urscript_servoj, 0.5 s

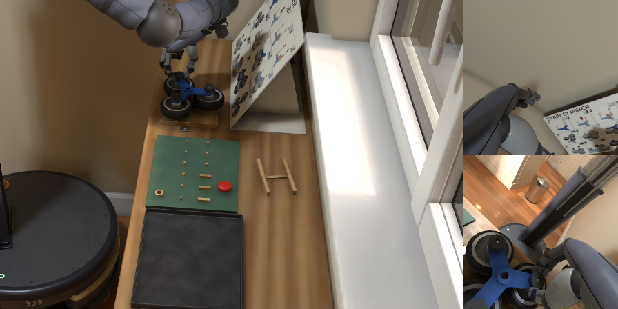R joints 55 21 -79 73 90 -99 -124, 424 -105 836, 0 0 -100, -100 8 0, 21, tips 15 27 125, 24 64 126, 7 63 126, -10 40 66, -21 39 59. L joints 87 -7 -36 71 26 -115 41, 610 -22 1313, 0 0 -100, -100 0 0, 96, tips 15 12 123, 21 -106 124, 4 -106 125, -13 -107 122, -28 -104 102. Torso joints 782. Camera 110 -1605 1815, 24 74 -63, 97 -24 8
servoj([0.9598, 0.3665, -1.3808, 1.2734, 1.5689, -1.7366, -2.1698]) # right
rq_move(199) # right
set_thumb([0.015, 0.027, 0.125]) # right
set_index([0.024, 0.064, 0.126]) # right
set_middle([0.007, 0.063, 0.126]) # right
set_ring([-0.010, 0.040, 0.066]) # right
set_little([-0.021, 0.039, 0.059]) # right
servoj([1.5216, -0.1158, -0.6361, 1.2448, 0.4528, -2.0094, 0.7178]) # left
rq_move(0) # left
set_thumb([0.015, 0.012, 0.123]) # left
set_index([0.021, -0.106, 0.124]) # left
set_middle([0.004, -0.106, 0.125]) # left
set_ring([-0.013, -0.107, 0.122]) # left
set_little([-0.028, -0.104, 0.102]) # left
set_torso([0.782])

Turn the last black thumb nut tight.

servoj([0.8553, 0.5199, -1.2477, 1.4029, 1.6249, -1.4713, -1.7001]) # right
rq_move(245) # right
set_thumb([0.016, 0.042, 0.120]) # right
set_index([0.023, 0.055, 0.124]) # right
set_middle([0.005, 0.056, 0.122]) # right
set_ring([-0.009, 0.040, 0.061]) # right
set_little([-0.020, 0.039, 0.056]) # right
servoj([1.5199, -0.1140, -0.6352, 1.2474, 0.4534, -2.0096, 0.7176]) # left
